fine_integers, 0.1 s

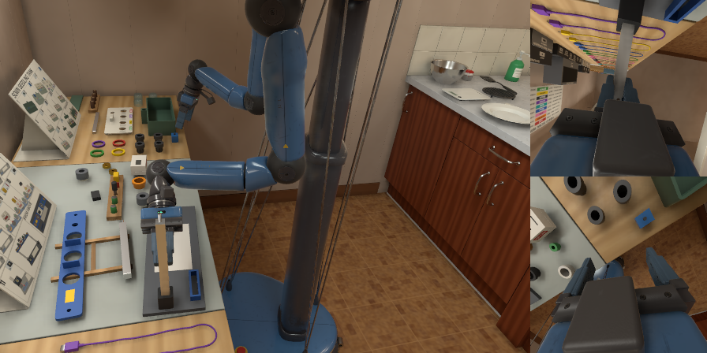R 378 -431 128, 26 3 -97, -16 -98 -8, 94. L 288 394 150, -18 84 -51, -98 -20 1, 19. Base. Camera 112 1088 813, -5 -85 -52, -100 1 8
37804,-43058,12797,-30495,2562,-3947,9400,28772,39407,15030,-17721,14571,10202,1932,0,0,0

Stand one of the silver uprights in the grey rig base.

37790,-43075,12816,-30494,2562,-3943,9400,28783,39404,14406,-17722,14569,10204,0,11,8,0
